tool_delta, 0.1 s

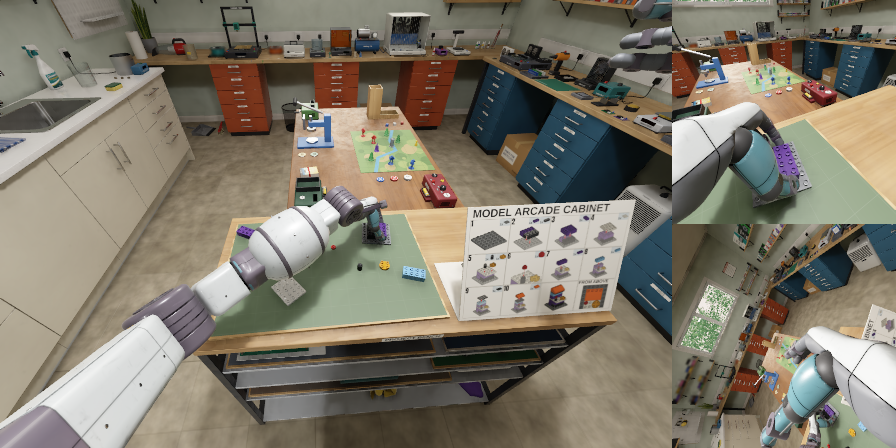R 382 54 408, -74 12 66, 65 38 66, 119, tips 21 -14 152, 30 130 154, 6 130 155. L 149 629 645, 47 88 -3, -9 1 -100, 36, tips 23 -21 153, 22 -99 154, 8 -56 78. Camera 669, 0 69 73, 100 0 0

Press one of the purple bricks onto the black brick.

R501500500500500500500 L499500500500500500501t500500500i499500500m500501501
